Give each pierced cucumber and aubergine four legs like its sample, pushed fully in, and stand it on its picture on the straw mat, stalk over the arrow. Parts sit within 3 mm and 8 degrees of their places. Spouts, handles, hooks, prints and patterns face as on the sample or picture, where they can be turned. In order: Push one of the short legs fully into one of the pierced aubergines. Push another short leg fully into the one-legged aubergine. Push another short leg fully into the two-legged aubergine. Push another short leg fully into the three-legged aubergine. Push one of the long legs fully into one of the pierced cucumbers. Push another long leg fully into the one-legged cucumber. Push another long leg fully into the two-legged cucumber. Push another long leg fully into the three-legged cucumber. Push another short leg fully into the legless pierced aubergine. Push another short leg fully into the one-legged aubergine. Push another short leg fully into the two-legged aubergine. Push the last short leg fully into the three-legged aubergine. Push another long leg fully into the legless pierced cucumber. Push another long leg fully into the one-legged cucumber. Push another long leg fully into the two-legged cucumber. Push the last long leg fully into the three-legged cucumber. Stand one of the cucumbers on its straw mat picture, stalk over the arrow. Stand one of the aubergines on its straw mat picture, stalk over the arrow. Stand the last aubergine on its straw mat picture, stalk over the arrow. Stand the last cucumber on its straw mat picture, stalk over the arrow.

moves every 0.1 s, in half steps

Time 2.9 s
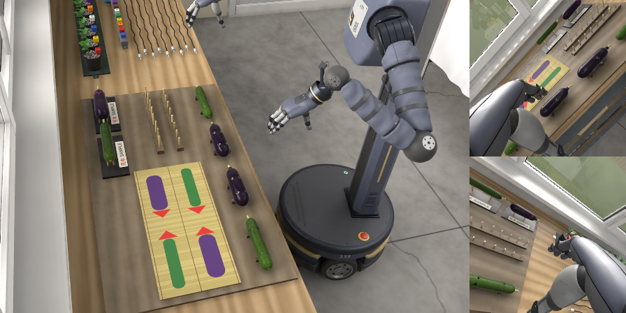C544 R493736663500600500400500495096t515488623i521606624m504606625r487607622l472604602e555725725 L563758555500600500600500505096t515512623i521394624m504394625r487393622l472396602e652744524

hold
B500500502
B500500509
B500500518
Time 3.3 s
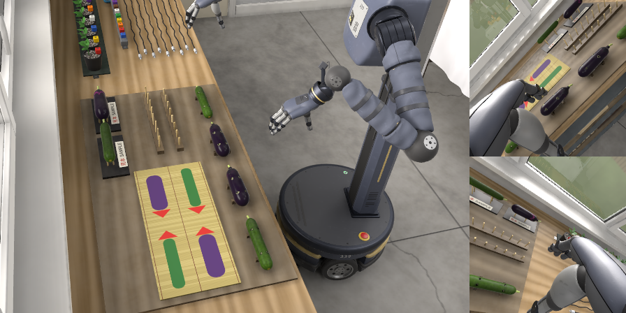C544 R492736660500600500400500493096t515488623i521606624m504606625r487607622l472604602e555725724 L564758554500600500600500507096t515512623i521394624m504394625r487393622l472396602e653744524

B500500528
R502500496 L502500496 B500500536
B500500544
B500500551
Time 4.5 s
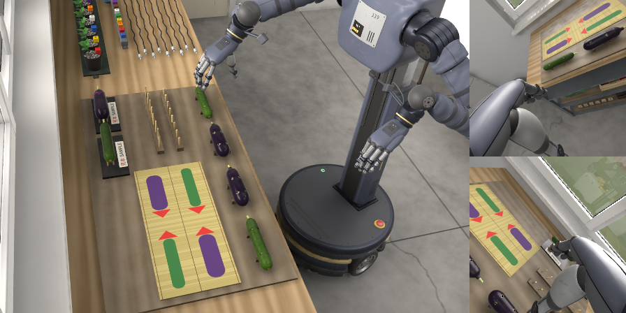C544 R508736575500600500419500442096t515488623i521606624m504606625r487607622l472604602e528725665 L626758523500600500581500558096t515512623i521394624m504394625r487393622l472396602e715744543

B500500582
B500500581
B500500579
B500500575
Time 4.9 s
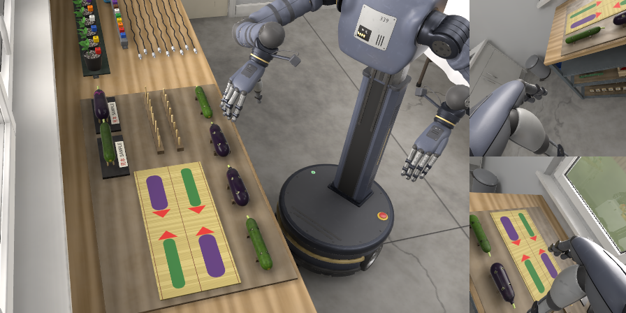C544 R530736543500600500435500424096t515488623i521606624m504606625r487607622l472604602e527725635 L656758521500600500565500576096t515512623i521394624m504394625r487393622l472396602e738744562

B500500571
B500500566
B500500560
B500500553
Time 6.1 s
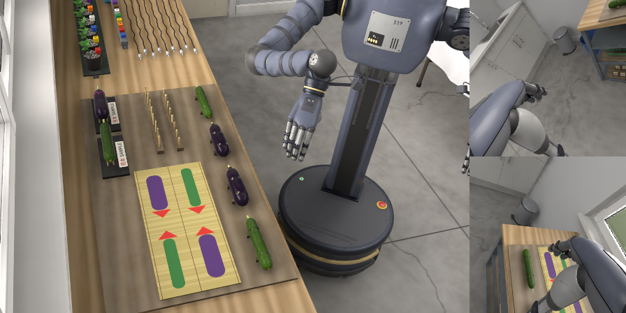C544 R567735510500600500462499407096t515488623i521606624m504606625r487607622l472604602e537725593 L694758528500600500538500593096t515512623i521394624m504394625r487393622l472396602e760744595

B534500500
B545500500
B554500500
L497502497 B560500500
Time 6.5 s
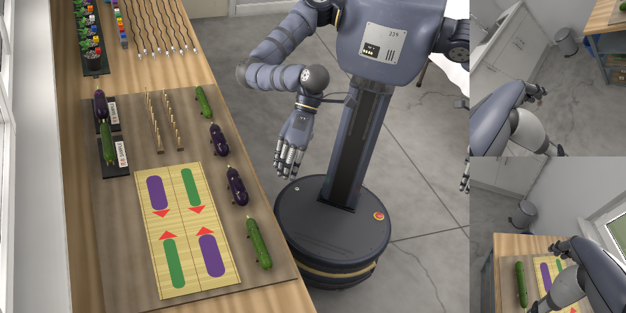C544 R559736490500600500462500407096t515488623i521606624m504606625r487607622l472604602e530725576 L686758508500600500538500593096t515512623i521394624m504394625r487393622l472396602e754744579

B563500500
B562500501
B559500501
B553500501
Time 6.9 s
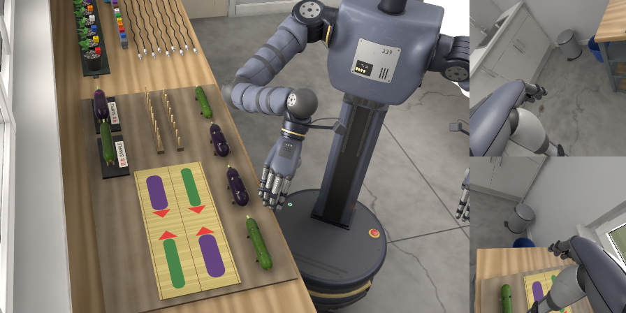C544 R549736464500600500463500407096t515488623i521606624m504606625r487607622l472604602e520725551 L676758483500600500537500593096t515512623i521394624m504394625r487393622l472396602e744744554

B544500500
B533500500
B521500500
B508500499
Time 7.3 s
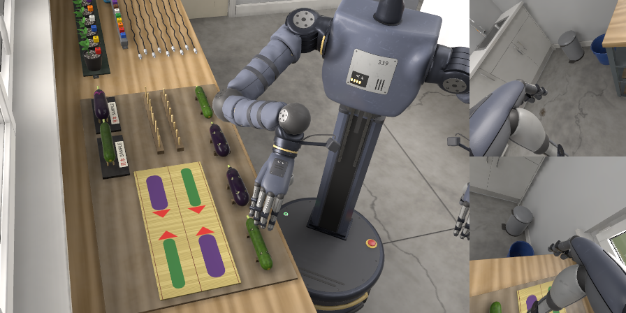C544 R544736452500600500463500407096t515488623i521606624m504606625r487607622l472604602e515725536 L671759471500600501537499593096t515512623i521394624m504394625r487393622l472396602e738744539

B500500493
B499500481
R498498505 B500500468
L495500498 B500500456
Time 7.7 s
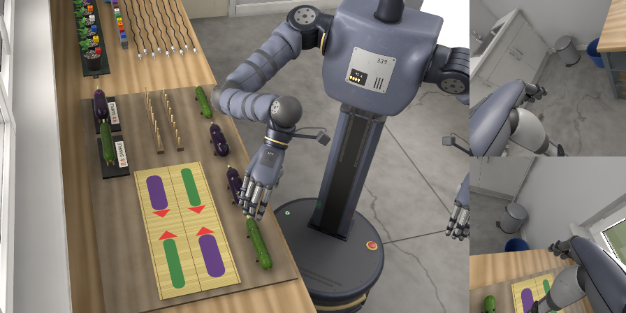C544 R536735459500600500457500410096t515488623i521606624m504606625r487607622l472604602e512725542 L664758469500600500543500590096t515512623i521394624m504394625r487393622l472396602e735744534

B500500446
B500500438
R500498504 B500500432
R500498504 L499500502 B500500427
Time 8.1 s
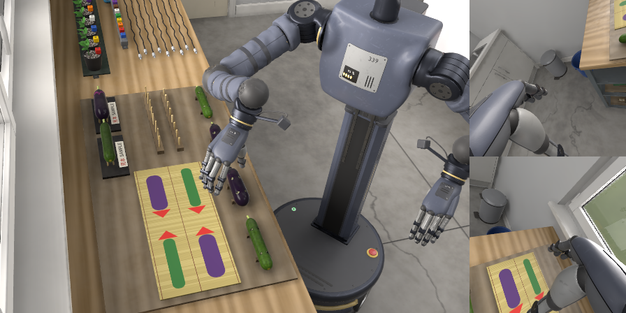C544 R512736479500600500440500420096t515488623i521606624m504606625r487607622l472604602e505725564 L640758464500600500560500580096t515512623i521394624m504394625r487393622l472396602e724744515

B500500424
B500500423
B500500424
B500500427
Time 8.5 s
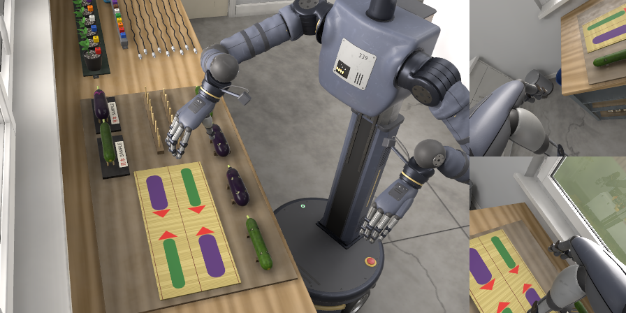C544 R490736508500600500423500436096t515488623i521606624m504606625r487607622l472604602e503725592 L611758464500600500577500564096t515512623i521394624m504394625r487393622l472396602e704744494

B500500433
B500500441
B500500451
R501500498 L503500499 B500500461
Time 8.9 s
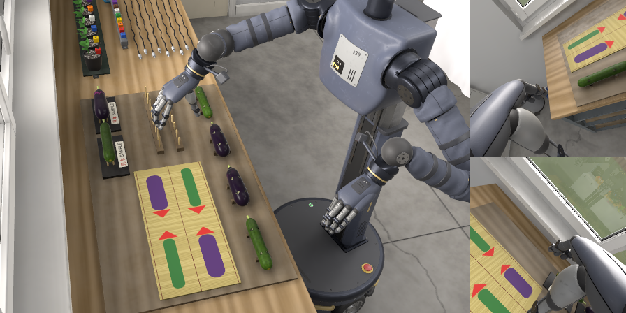C544 R478736533500600500414500450096t515488623i521606624m504606625r487607622l472604602e506725615 L590758469500600500587500550096t515512623i521394624m504394625r487393622l472396602e686744481

B500500472
R502498496 B500500485
R502498495 L503500499
hold
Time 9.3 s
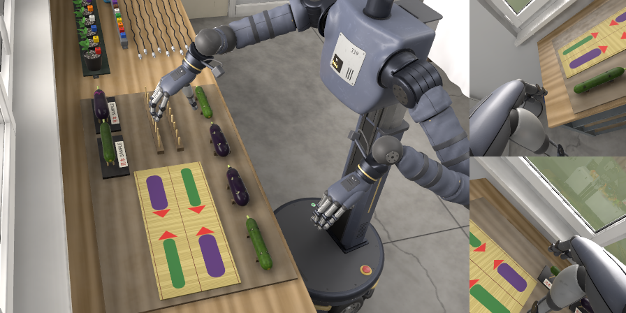C544 R477736538500600500412500453096t515488623i521606624m504606625r487607622l472604602e508725621 L586758470500600500588500547096t515512623i521394624m504394625r487393622l472396602e680744479

hold
hold
hold
hold
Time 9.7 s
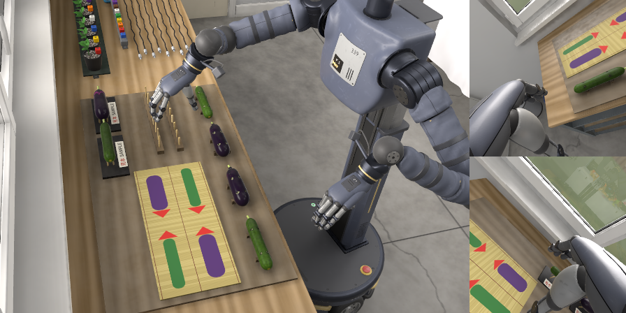C544 R477736538500600500412500453096t515488623i521606624m504606625r487607622l472604602e507725620 L586758470500600500588500547096t515512623i521394624m504394625r487393622l472396602e680744479

R500508500e500508500 L500508500e500508500
R500522500e500524500 L500524500e500524500
R500540500e500538500 L500538500e502538501
R500550500e501546503 L500548500e503544503
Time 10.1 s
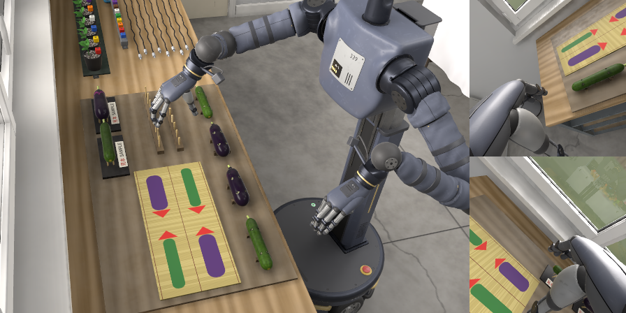C544 R477742538500600500412500453096t515488623i521606624m504606625r487607622l472604602e508730620 L586765470500600500588500547096t515512623i521394624m504394625r487393622l472396602e680749479

R500552500e501548503 L500552500e504546506
R500546500e502544501 L500546500e501544503
R500542500e500542500 L500540500e500542500
R500538500e500540500 L500538500e499540497
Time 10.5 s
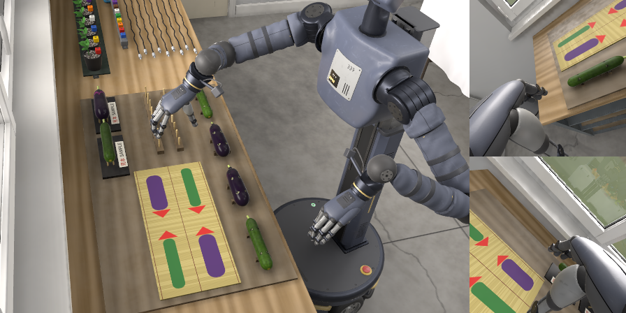C544 R477752538500600500412500453096t515488623i521606624m504606625r487607622l472604602e508740621 L586775470500600500588500547096t515512623i521394624m504394625r487393622l472396602e681758480

R500528500e497536497 L500528500e497538492
L500512500
hold
R502498501
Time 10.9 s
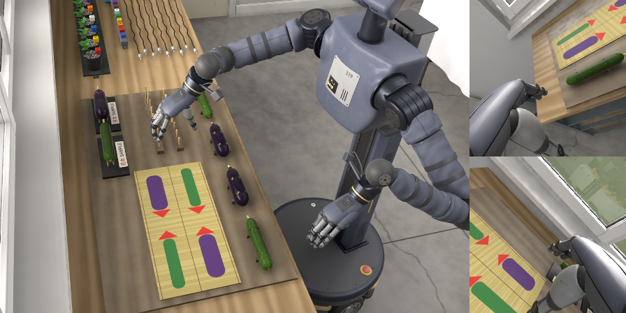C544 R477754537500600500412500453096t515488623i521606624m504606625r487607622l472604602e507744620 L586777470500600500588500547096t515512623i521394624m504394625r487393622l472396602e680763479

hold
R499502502
hold
L497500501
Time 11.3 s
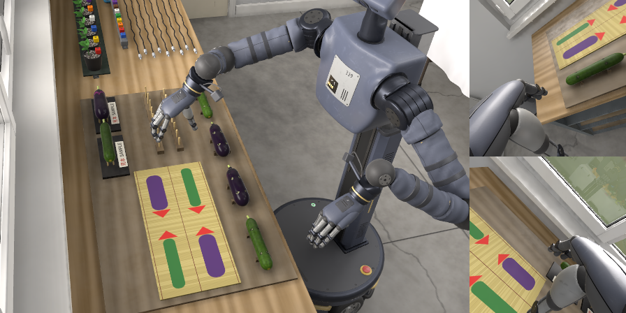C544 R477755538500600500412500453096t515488623i521606624m504606625r487607622l472604602e508744620 L586777470500600500588500547096t515512623i521394624m504394625r487393622l472396602e680763479

L492500503500504500500
L483500503502508501500e494482480
L473500506502510501500e493470466
L468502508502512501500e489462460
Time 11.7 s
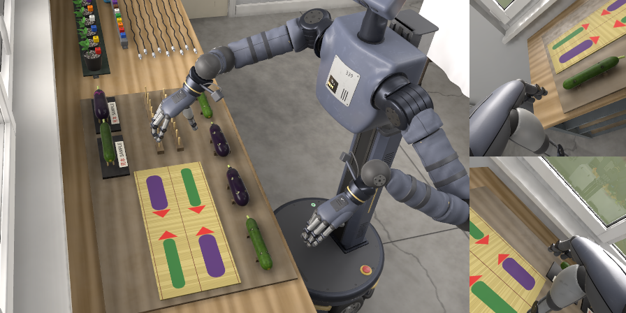C544 R477755538500600500412500453096t515488623i521606624m504606625r487607622l472604602e508744620 L582777471500600501591500542096t515512623i521394624m504394625r487393622l472396602e679759475

L465502509504514502500e488452457
L465504509505516502500e489440456
L466508507504514500500e485430451
L471510500506512496500e482420452
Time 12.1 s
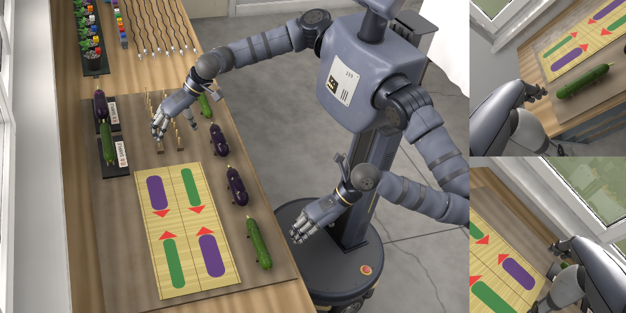C544 R477755538500600500412500453096t515488623i521606624m504606625r487607622l472604602e507744620 L574779472501600504595498531096t515512623i521394624m504394625r487393622l472396602e676747464

L477512492506508496500e482410457
L487514481506504496500e485402465
L496512470505498494500e485394471
L505508456503492493500e487392481
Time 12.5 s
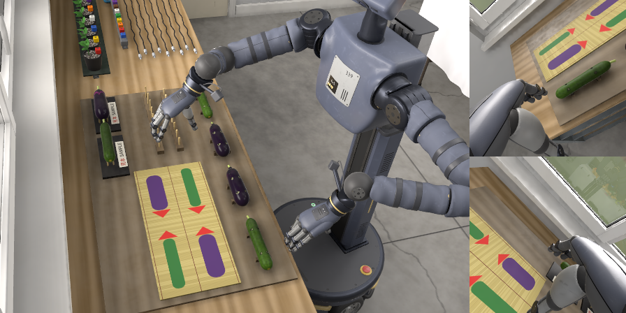C544 R477755538500600500412500453096t515488623i521606624m504606625r487607622l472604602e507744620 L572781469505600508596493529096t515512623i521394624m504394625r487393622l472396602e672725456

L514502440502488495500e491386491
L521496428500482496500e491386500
L529488421496478498500e495390511
L533480416496476500500e498398519
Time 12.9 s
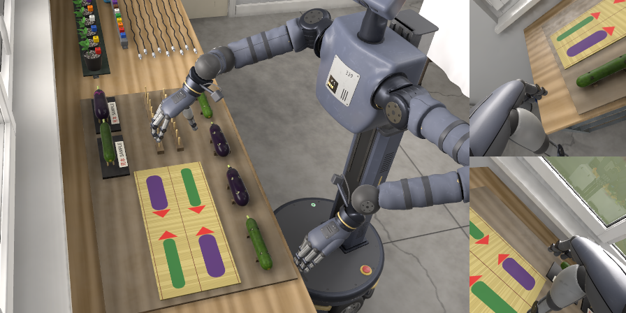C544 R477755538500600500412500453096t515488623i521606624m504606625r487607622l472604602e508744620 L578780451507599509590490543096t515512623i521394624m504394625r487393622l472396602e670701456

L538468412495476502500e499406526
L541464415492476503500e502418529
L540460421491476505500e504430530
L537460433491480505500e505442528
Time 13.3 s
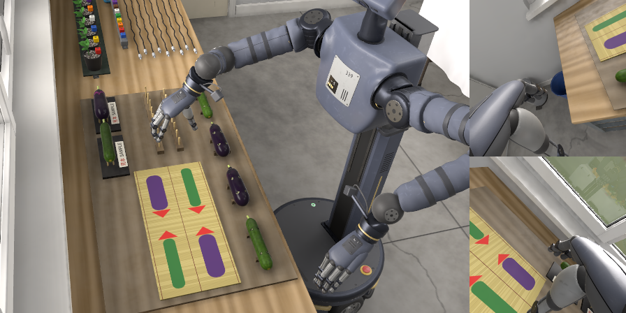C544 R477755538500600500412500453096t515488623i521606624m504606625r487607622l472604602e507744620 L585773435503600505582494557096t515512623i521394624m504394625r487393622l472396602e671683462

L532464444491484505500e504454526
L525472459494486504500e502466521
R500500500 L519482473495490502500e501478513
L508490486e501490507
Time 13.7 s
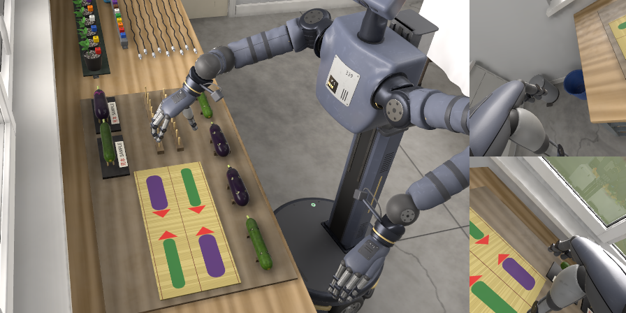C544 R477755538500600500412500453096t515488623i521606624m504606625r487607622l472604602e508744620 L591767425500600500576500566096t515512623i521394624m504394625r487393622l472396602e671675467

hold
L500500500
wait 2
Rm500499500
Ri498500500m500485500r500492501l500499501
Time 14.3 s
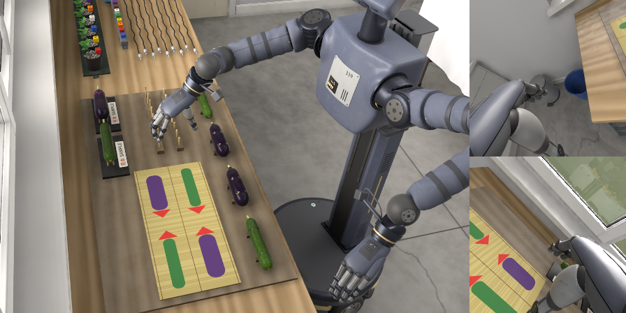C544 R477755538500600500412500453096t515488623i521606624m504605625r487606622l472604602e507744620 L591767425500600500576500565096t515512623i521394624m504394625r487393622l472396602e671675467

Ri496500500m500453485r500462496l502480507
Ri495500500m501445465r502437471l505448498
Rm502459453r502447450l507438471
Ri498500500m502483464r502474452l505459452
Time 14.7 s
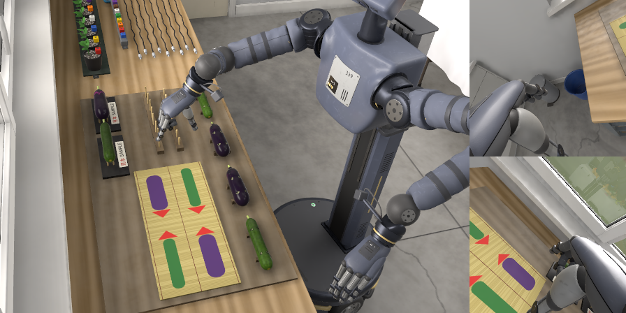C544 R477755538500600500412500453072t515488623i516604624m505546584r489541583l478542589e507744620 L591767425500600500576500565096t515512623i521394624m504394625r487393622l472396602e671675467

Rm501495483r501496473l502486462
Rm501498495l500500483
hold
R500502504t500508501i500492501r500500499l501501498
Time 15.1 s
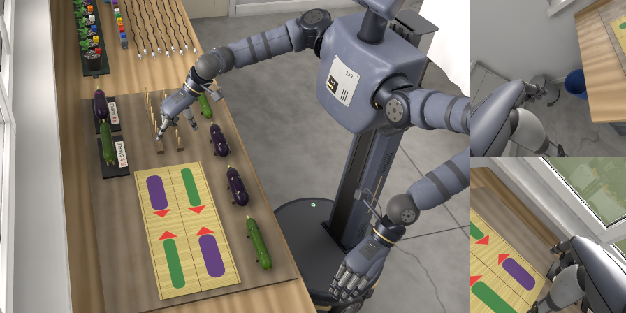C544 R477755538500600500412500453071t515488623i515605624m506543575r490540567l478538561e507744620 L591767425500600500576500565096t515512623i521394624m504394625r487393622l472396602e671675467

R500508509500498500500t500512501i500489501r500500499
R500516520499494502500t500513501i500487501
R498524530497492501500t500511497i500487491l500500499
R496530538497492501500t500511491i500486486
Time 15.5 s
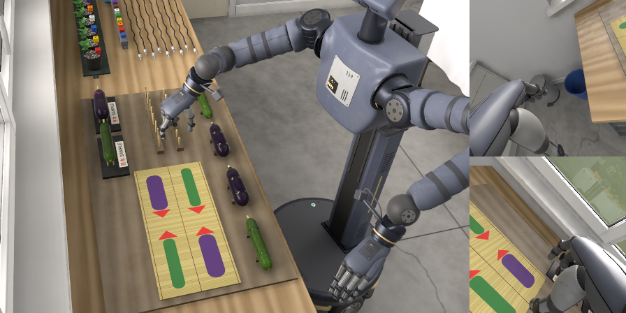C544 R476759542499600499414499449044t515505623i516585621m507543575r490540566l479539560e508747626 L591767425500600500576500565096t515512623i521394624m504394625r487393622l472396602e671675467

R497534540497490501500t500513483i500488484
R499536541497490501500i501490490
R499536541497490501500t501511491i502490496
R499536541499490502500t501511497i501490499
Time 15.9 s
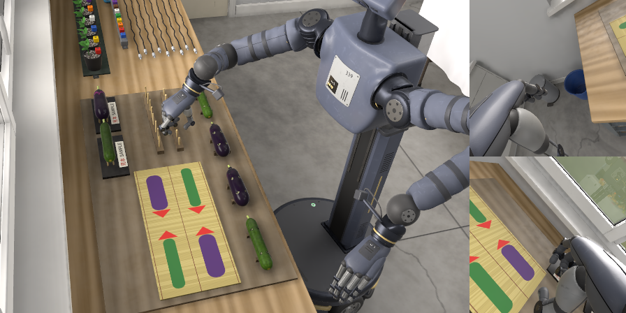C544 R476767551498600497418497443024t516519607i517571608m507543575r490540566l479539560e511752638 L591767425500600500576500565096t515512623i521394624m504394625r487393622l472396602e671675467

R496534542499490502500t501510499i501488500
R496534542497490501500t501509499i500495500
R499536541497490501500i501495500
R499536541497490501500t500505500
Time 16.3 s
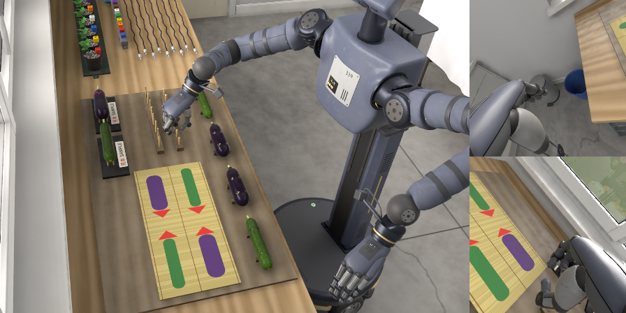C544 R475774560497600496423495437008t517529606i518563608m507543575r490540566l479539560e515755650 L591767425500600500576500565096t515512623i521394624m504394625r487393622l472396602e671675467

R497536540497490501500t500496500i501496499m500500499
R497536540497490501500t501505497i502490495m500500497r500500497l500501498
R496536542499490502500t501502500i499500500m500501500r500500499l501500500
R498534543499490502500t500503500m500500501r500500501l500500501
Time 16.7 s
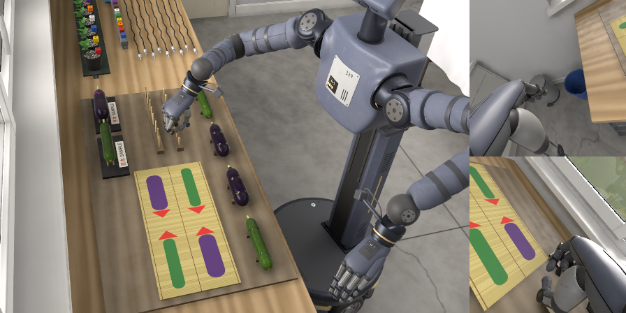C544 R474782569496600494428493431003t518532606i519558606m507544573r490540565l479539559e520756661 L591767425500600500576500565096t515512623i521394624m504394625r487393622l472396602e671675467

R499534541497490501500t500500501i499505503
R497536540497490501500r500500501
R496536542497490501500i500501500
R496536542497490501500
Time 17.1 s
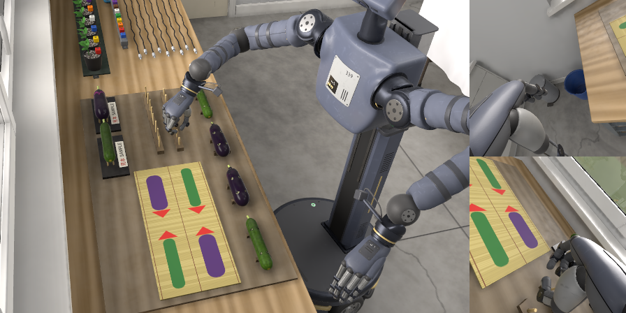C544 R474790578496600492433491426005t518532606i518561608m507543574r490540566l478539560e525754671 L591767425500600500576500565096t515512623i521394624m504394625r487393622l472396602e671675467

R498536543497490501500
R499536541499490502500e518480537
R498532539499492502500
R497528531497492501500
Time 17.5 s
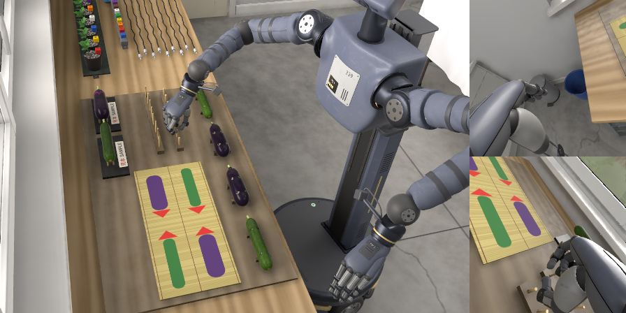C544 R473797587496599490439490422005t518532606i518562608m507543574r490540566l478539560e529751680 L591767425500600500576500565096t515512623i521394624m504394625r487393622l472396602e671675467

R498520523
R499510513500498500500
R500504504
hold
hold
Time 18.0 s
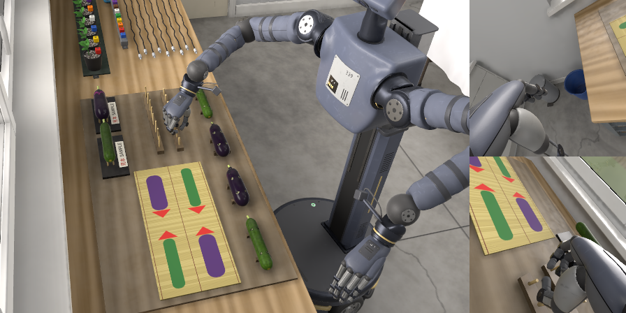C544 R473800589496599490440489421005t518532606i518562608m507543574r490540566l478539560e530750682 L591767425500600500576500565096t515512623i521394624m504394625r487393622l472396602e671675467

hold
R500508500
R499518502
R501530503
R502538501500498500500
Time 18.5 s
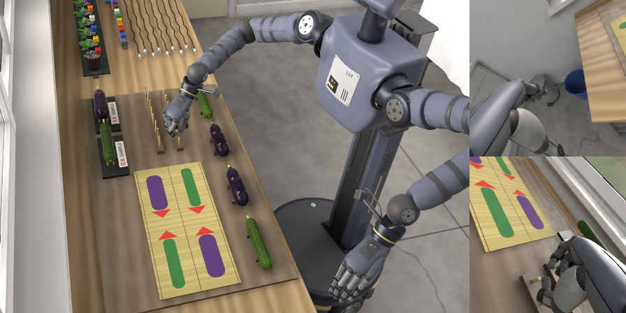C544 R473803589496599490440489421005t518532606i518562608m507543574r490540566l478539560e531751682 L591767425500600500576500565096t515512623i521394624m504394625r487393622l472396602e671675467

R502540501
R500534500
R500522500
R500514500
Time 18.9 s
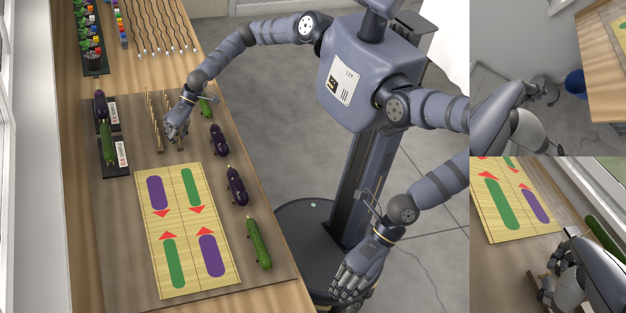C544 R473810589496599490441489420005t518532606i518562608m507543574r490540566l478539560e532754680 L591767425500600500576500565096t515512623i521394624m504394625r487393622l472396602e671675467

hold
hold
hold
R501500498t500505500i501495500
hold
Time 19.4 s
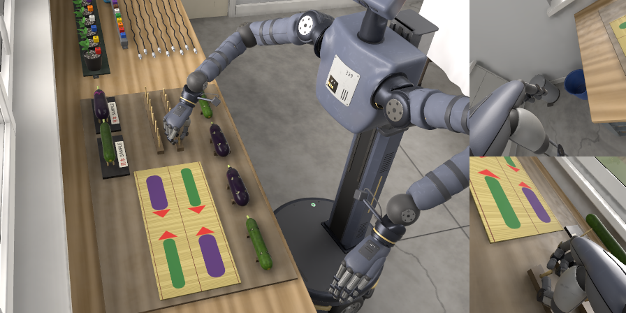C544 R473811589496599490441489420004t518533606i518561608m507543574r490540566l478539560e532754680 L591767425500600500576500565096t515512623i521394624m504394625r487393622l472396602e671675467

Ri500495500
Ri500495500
Ri500495500
Rt500497500i500499500
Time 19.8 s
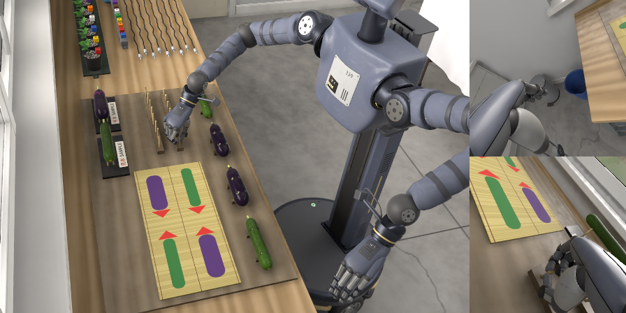C544 R473811589496599490441489420000t518536606i519555608m507543574r490540566l478539560e532754680 L591767425500600500576500565096t515512623i521394624m504394625r487393622l472396602e671675467

Rt500499499i500500499m500500498r500500498l501500498
Rt500501499i500498499m500500497r500500497l501500497
hold
Rm500500498r500501498l500501498
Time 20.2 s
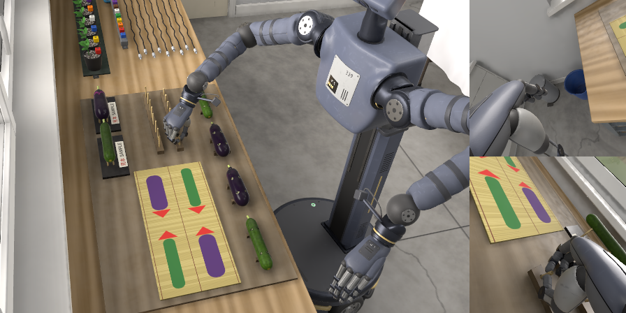C544 R473811589496599490441489420000t518535606i519554608m507543572r490540564l479539557e532754680 L591767425500600500576500565096t515512623i521394624m504394625r487393622l472396602e671675467

Rt500502499m500500498r500501498
hold
R500498500
R500492500t500502500
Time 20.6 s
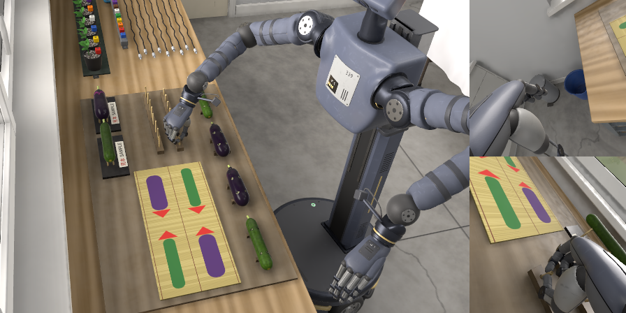C544 R473811589496599490441489420000t518536606i519554608m507543570r490541562l479540556e532754680 L591767425500600500576500565096t515512623i521394624m504394625r487393622l472396602e671675467

R500484500
R504470500500498500500
R510458498500496500500
R521448488500492500500
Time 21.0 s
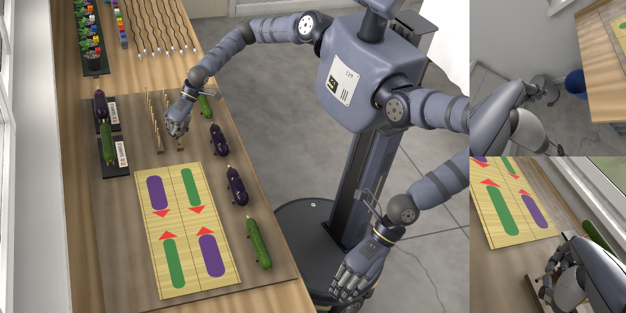C544 R475804589496599490442489419000t518536606i519554608m507543570r490541562l479540556e531752681 L591767425500600500576500565096t515512623i521394624m504394625r487393622l472396602e671675467

R534448474502486501500
R548460452503482499500
R559474432503482499500
R565486420503480499500
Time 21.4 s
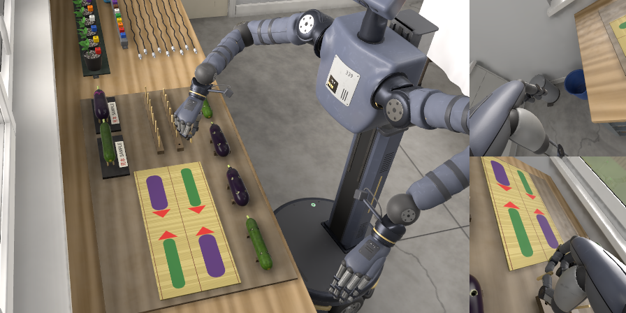C544 R486796577497600491453491412000t518536606i519554608m507543570r490541562l479540556e529752678 L591767425500600500576500565096t515512623i521394624m504394625r487393622l472396602e671675467

R567490416503480499500
R567492414502480501500
R567492414502480501500
R567494416503478499500
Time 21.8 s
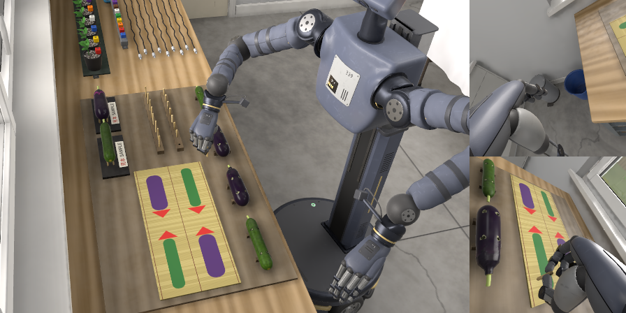C544 R501794559498600493468492406000t518536606i519554608m507543570r490541562l479540556e524760665 L591767425500600500576500565096t515512623i521394624m504394625r487393622l472396602e671675467

R567494414503478499500
R567494414504480502500
R567492416502480501500
R565494420502480501500
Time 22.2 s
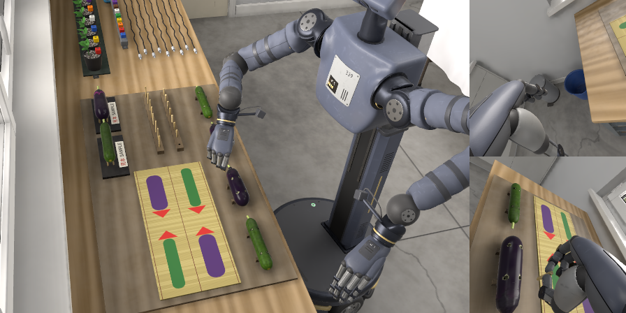C544 R514793542499600495481494402000t518536606i519554608m507543570r490541562l479540556e521765646 L591767425500600500576500565096t515512623i521394624m504394625r487393622l472396602e671675467

R565498429503480499500
R563504443503482499500
R558506460502484501500
R544508476500486500500
